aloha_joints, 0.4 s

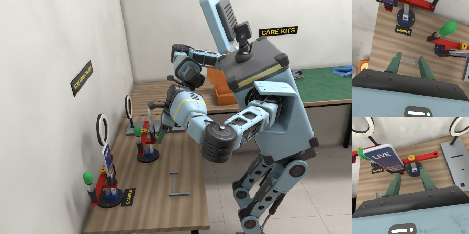R joints 126 16 -93 125 -123 98 -73, 458 -16 1071, 71 0 -70, 0 -100 0, 50. L joints 120 55 -83 128 -105 89 -108, 474 226 1066, 45 0 -89, 0 -100 0, 46. Torso joints 439. Base. Camera 342 1261 1703, 5 -88 -47, -100 -1 -9
[2.101, 0.967, -1.456, 2.232, -1.824, 1.555, -1.881, 0.42, 2.193, 0.287, -1.624, 2.178, -2.146, 1.702, -1.273, 0.45, 0.439, 0.000, 0.000, 0.000]

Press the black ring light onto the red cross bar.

[2.102, 0.966, -1.456, 2.231, -1.824, 1.557, -1.881, 0.42, 2.133, 0.571, -1.723, 2.271, -2.291, 1.555, -1.392, 0.43, 0.439, 0.000, 0.000, 0.000]
